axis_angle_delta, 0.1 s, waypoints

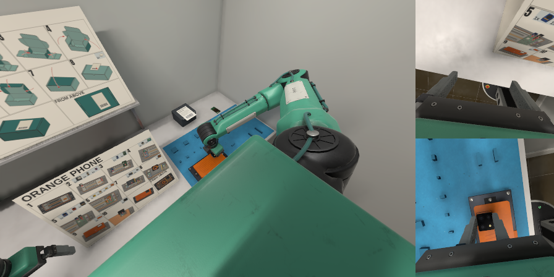R 367 -337 52, -1 -27 -96, -100 4 0, 32. L 365 333 154, 0 0 -100, 2 -100 0, 110. Base. Head -42 53. Camera 109 -49 689, 44 -40 -80, -67 -75 0

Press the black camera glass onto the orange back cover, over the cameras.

right position: 0.0 -0.1 -0.7; gripper: 0.0
left position: 0.0 -0.1 0.0; rotation: -0.77 -0.64 0.05 0.2
base: 0.0 0.0 0.0
head: 0.2 0.0
